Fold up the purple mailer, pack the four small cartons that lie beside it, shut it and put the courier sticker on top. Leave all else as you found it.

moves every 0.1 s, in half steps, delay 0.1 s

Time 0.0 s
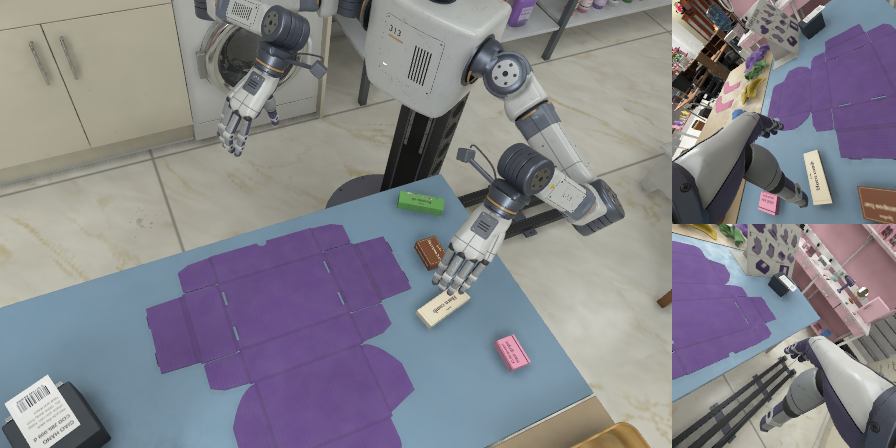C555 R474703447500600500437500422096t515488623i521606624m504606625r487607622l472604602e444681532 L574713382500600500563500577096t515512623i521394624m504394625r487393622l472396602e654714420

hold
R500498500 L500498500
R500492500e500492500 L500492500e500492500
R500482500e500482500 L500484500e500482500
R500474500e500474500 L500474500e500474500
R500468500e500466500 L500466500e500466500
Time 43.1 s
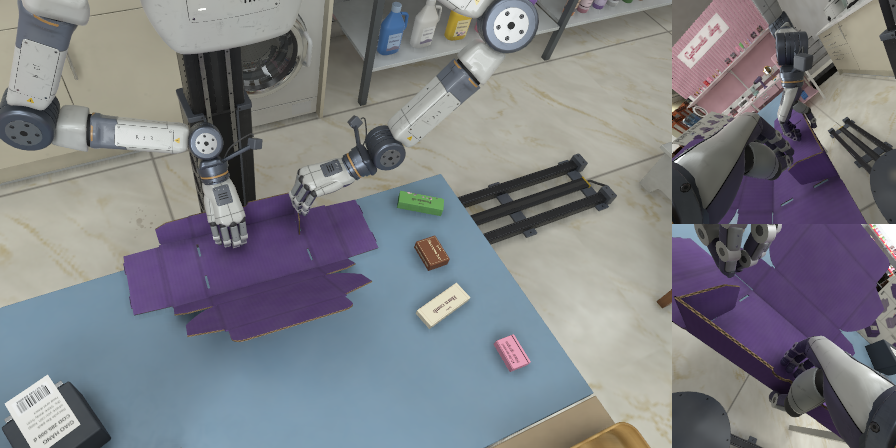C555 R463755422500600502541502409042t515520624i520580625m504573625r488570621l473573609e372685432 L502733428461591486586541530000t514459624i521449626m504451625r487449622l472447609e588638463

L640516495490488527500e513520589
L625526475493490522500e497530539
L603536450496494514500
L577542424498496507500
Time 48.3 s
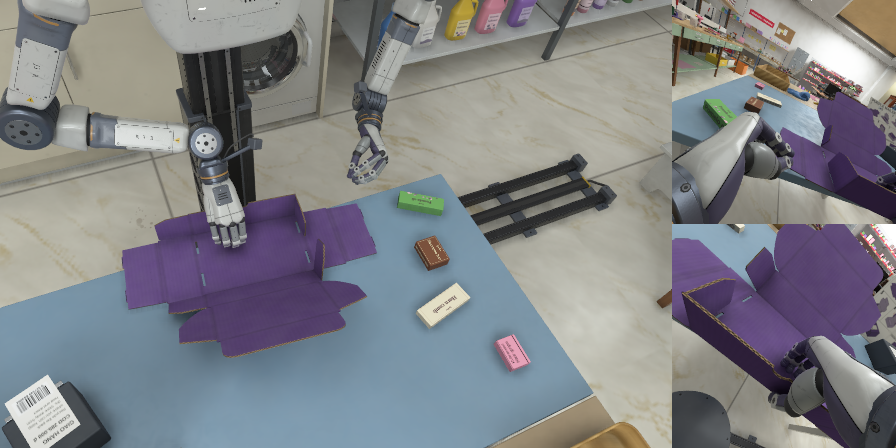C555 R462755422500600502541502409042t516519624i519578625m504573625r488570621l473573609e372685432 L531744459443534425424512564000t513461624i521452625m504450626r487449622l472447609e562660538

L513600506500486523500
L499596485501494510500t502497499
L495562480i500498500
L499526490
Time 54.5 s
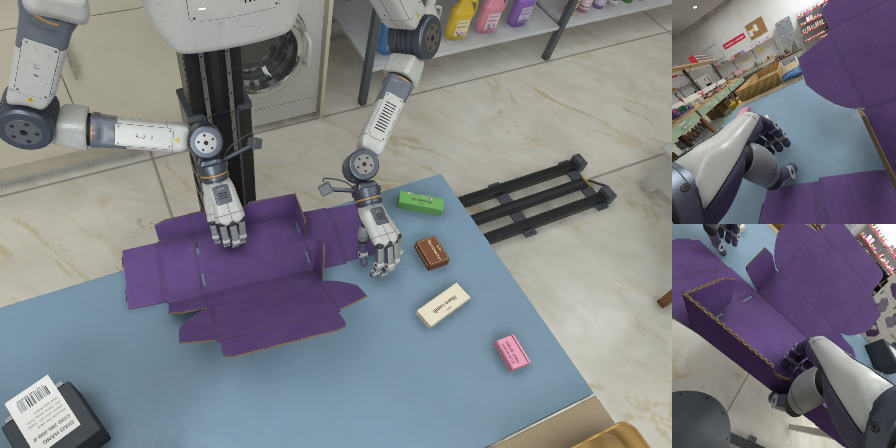C555 R462755422500600502541502409043t515519624i518579625m504575625r488572621l473574610e372685432 L539753401496591459447533578026t515473624i521433625m504433625r487432622l472430609e558679507

R493520517t500489500i502508501m500514501r500513500l500512499
R495518517i502507501m500513501r500508500
R496506512i503506501m500513501
R496496508m500511501e499500492
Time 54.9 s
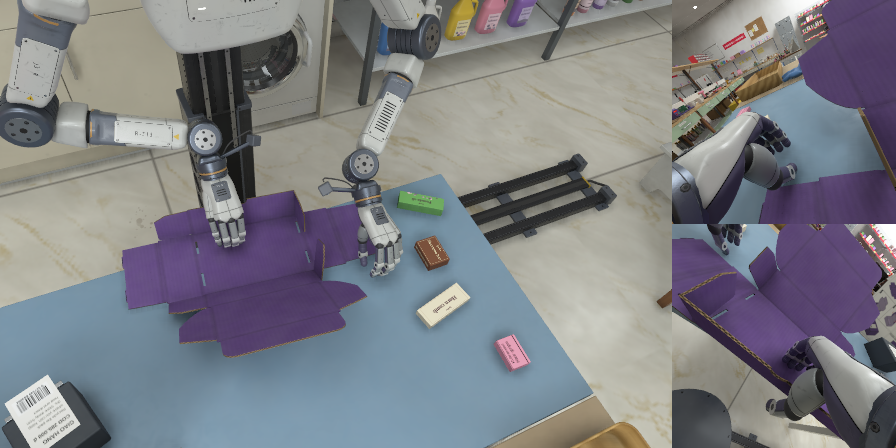C555 R461755425500600502541502409064t515507625i518588625m504584624r488587622l472589609e371685434 L539753401496591459447533578026t515473624i521433625m504433625r487432622l472430609e558679507

R493492509505502502500i504500501l500501500
R488494515503508501500i501498500
R482496521503510501500i500497500m500496500
R481496524503512501500i499497500m500494500
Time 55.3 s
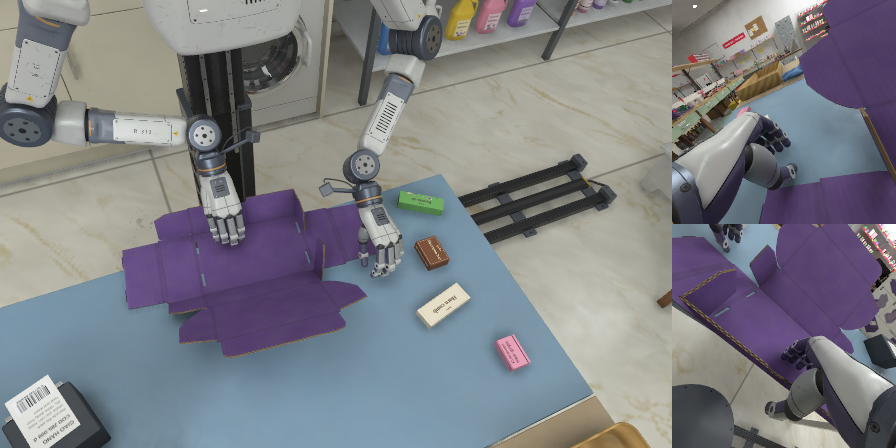C555 R460754426498600504539504408073t515506624i522591626m504595625r488588621l472590609e370684434 L540753401496591459447533578026t515473624i521433625m504433625r487432622l472430609e558679507

R480498522501512502500
R484498521500510500500m500497500 L498502501
R489500512500506500500 L487502507
R494500506 L474502516
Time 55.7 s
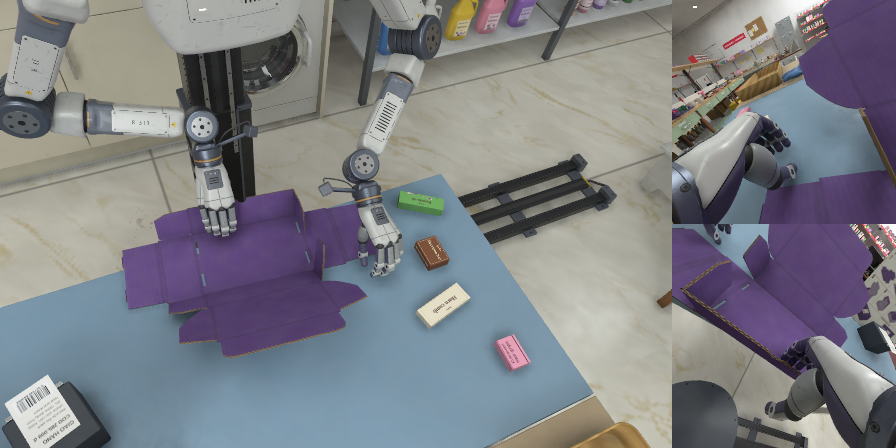C555 R456753431498600505531505405068t515505624i521588626m504589625r488588621l472590609e368684439 L539753401496591459447533578026t515473624i521433625m504433625r487432622l472430609e558679507

R493502505500496500500 L475500526
R489502506500492500500 L486500533
R485502505500490500500 L496502536
R485500505500490500500 L494504536
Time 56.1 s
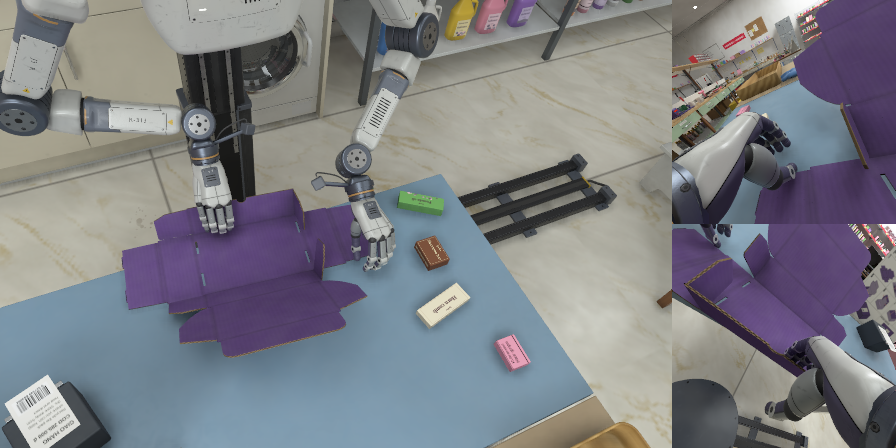C555 R454753433498600505533505406068t515505624i521588626m504588625r488588621l472590609e367683439 L535753405496591459447533578025t516473624i521433625m504433625r487432622l472430609e557679510

R487500507500488500500 L494502536t499502501
R487500505500490500500 L495502534
R492500503500494500500 L497502520
L499502509
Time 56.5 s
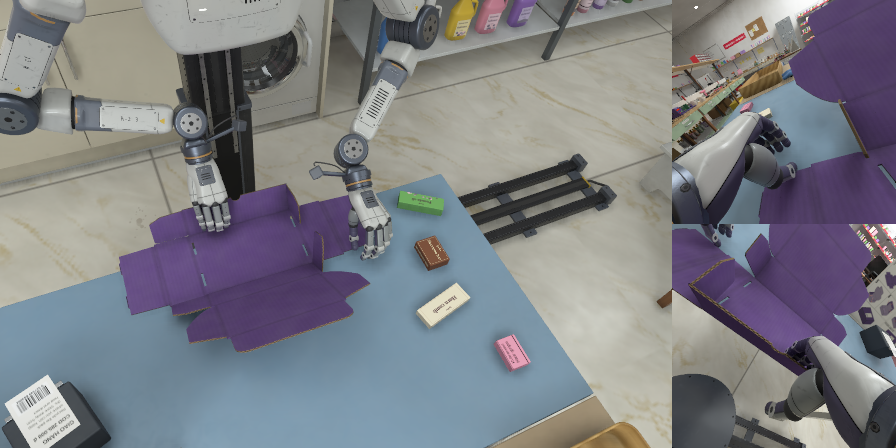C555 R452753434498600505540505408068t515505624i521588626m504588625r488588621l472590609e364681437 L534753412496591459447533578025t516472624i521433625m504433625r487432622l472430609e557677516

Lt498503501
hold
Lt498504500
R507500491t500495500i500505500m500505500r500505500l500504498 L503484497t498504500
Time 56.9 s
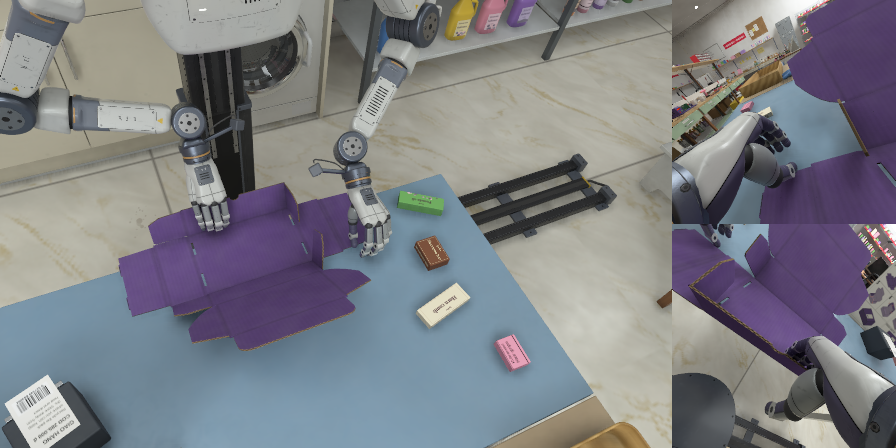C555 R451753434498600505540505409068t515505624i521588626m504588625r488588621l472590609e363680437 L534753413496591459447533578024t516472625i521433625m504433625r487432622l472430609e557677516

R520498478e515508484 L509452490
R529496468t500492500i500508500m500508500r500509500l500507497 L512424492499498503500t500496499r500501500l500501500
R532494463r500506500l500503499 L513418502494498508500t501490499i499502500m500501500
R526500472 L508438533488496521500t501496499i500501500r500503500l500503500
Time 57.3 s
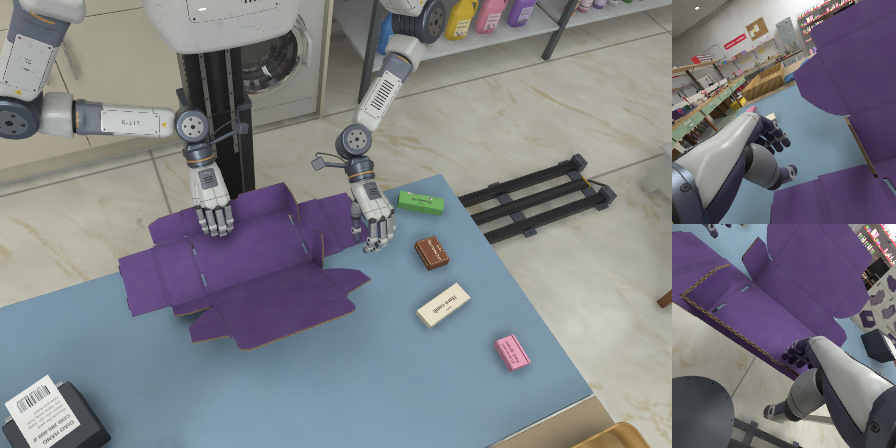C555 R454752430498600504540505409079t515500625i521594626m504594626r488594622l472595607e366682434 L535745412496591459447533578027t514475624i521433625m504433625r487432622l472430609e561674517

R514512485500502500500 L500472572479492537500t502488496i500507498m500504499
R503520497r500499500l500501500 L495498599472488546500t500499500i500504500m500504500r500505500l500505500
R499522503 L493510605472490546500t500501502i500502501m500504501e468462594
R498522501i500499500r500496500l500498501 L493512598474490545500i500501502m500503501r500505500l500505500e468466577
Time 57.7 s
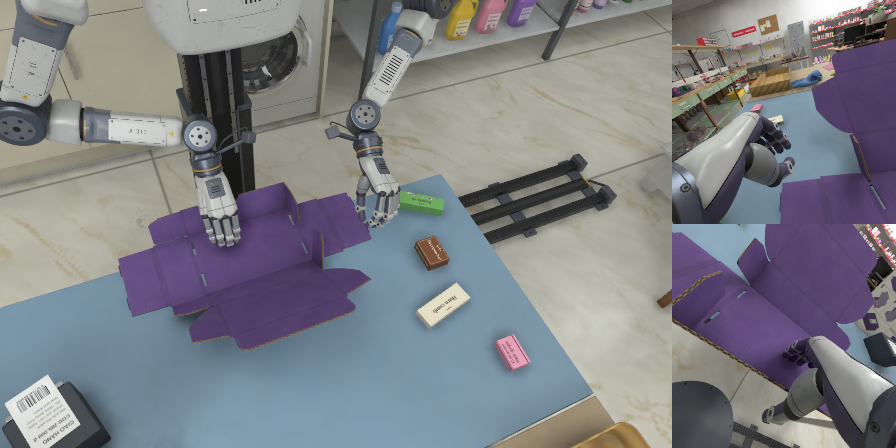C555 R458754426498600505540505408086t515496624i521597626m504597625r488598622l472597606e369683433 L536737424480583447436530571012t516464622i521438624m504436624r487436622l472434609e564664530

R499520498t500513502i499495501m500496501r500495500l500496502 L494516596476490545500t500499501i500503500m500504500e487466552
R501520496t501525501i499489501m501493501 L493516594474490545500t500494498i500504499m500502499r500504500l501504500e506470523
Rt502535499i499483502m501491501 L493516598473490548500t500497500i500504500m500502500
R499520496i500485501 L491514601471490551500t500494498i500503499m500501499r500504500l500504500
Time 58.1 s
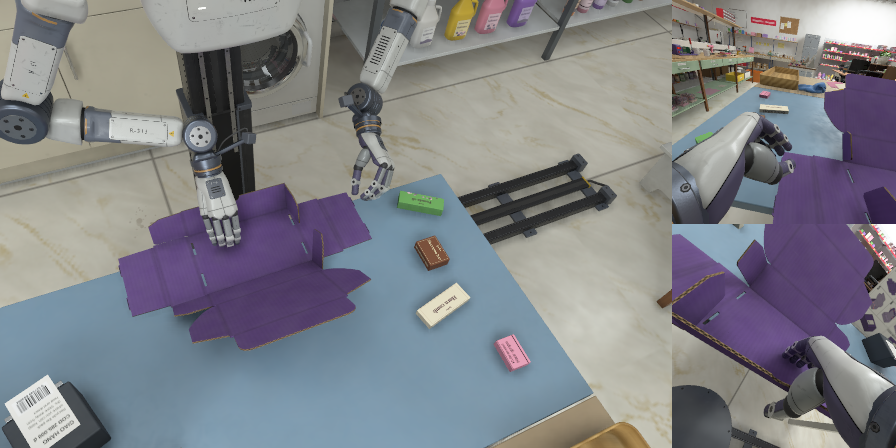C555 R458754425499600502539502408072t515508626i521594626m503594625r488593621l472594608e369683434 L533738443461562432424520561010t515465624i521440625m504440625r487441622l472439609e561657541

R497520499t502524492i500476497m501483499r500493500l500494502 L488524602472490552500t500501501i500501500m500501500
R496520499t501513494i501480498m500485498r500485500l500487502 L486536592473490548500t500498500i500504500m500504500r500506500l500506500
R497520497t500507496i501483499m500491499r500488500l500491501 L489562553482494534500t500499501i500503501
R497518497t499496500i501487500m500502501r500495500l500496500 L491586512t500497500i500505500m500504500
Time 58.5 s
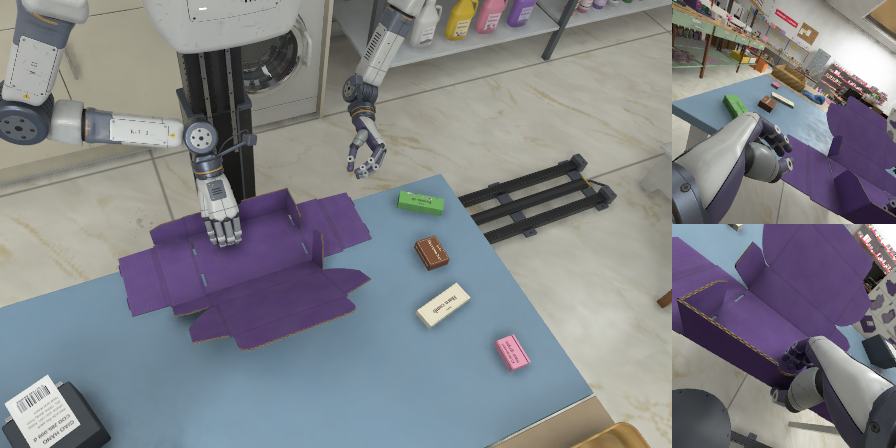C555 R459755424500600501539501408041t516527623i520589625m504577624r488585622l472586610e369684433 L531742463450532419416504553005t515463624i521443625m504442625r487446622l472444610e559659542

R497518497t499485501i501495500m500509501r500505500l500504499 L495602480498498505500t500497500i500505500m500504500
R497518497i501494500m500506501r500503500l500502500 L496604476t500496500m500504500
R497518497t499489501i501494501m500505501 L498574484502500499500t500498499i500503499m500501500
R497518497t500498500i501494501m500500501r500497500l500497500 L500534494t501485494i499510496m500503498
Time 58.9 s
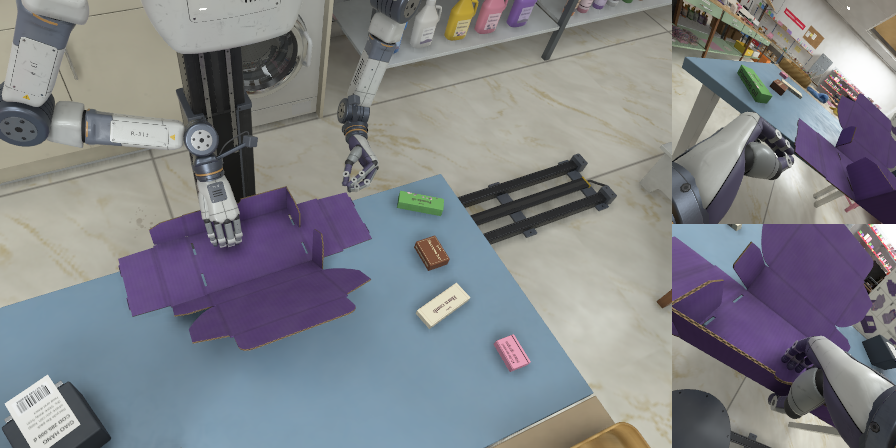C555 R460755423500600502539501408054t515514624i520586625m504580624r488583622l472585609e370684433 L529760463449524417415500552000t515460624i521448626m504447625r487449622l473447609e547675533

R497520497t500506500i501497501r500495500l500495500 Lt502477490i498513494m500505497
R497520497t501512499i501497500m500499500 Lt502487496i499508497m500503499
R497520499 Lt502498500i500503499m500500501
Rt500508499i501497500m500499500r500497500l500498500 Lt502500500i501503499
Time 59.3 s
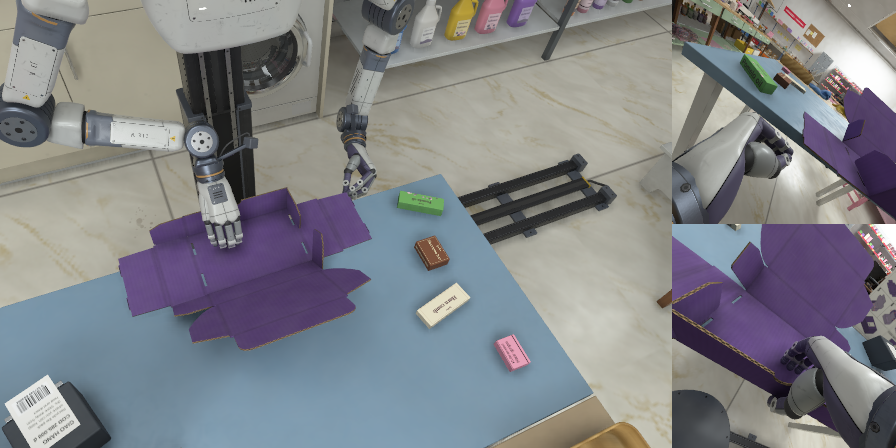C555 R460755422500600502539502408049t515516624i520582625m504578625r488578622l472580609e370684432 L529765463449525418415500553000t513455623i520448626m504449624r487449622l473447609e544678530

Rt500509499i500496500l500498500
Ri500496501
Rt500506500i501497501 Lt501498499
Rt500504500i501499501m500501501 L497500492
Rt500503500 L490500478
